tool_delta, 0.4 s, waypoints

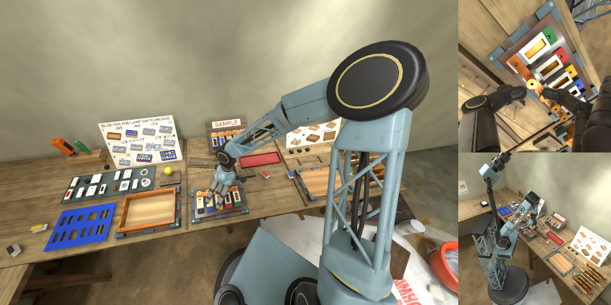R -17 776 362, -6 99 -11, -51 -12 -85, 26, tips 0 -26 158, 30 124 157, 0 23 160, -30 124 157. Base. Head 35 52. Camera 863, 0 79 61, 100 0 0

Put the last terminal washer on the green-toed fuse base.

R454482488504499524492t500504499i500501500m500495498r500500501 B500500500 E499500
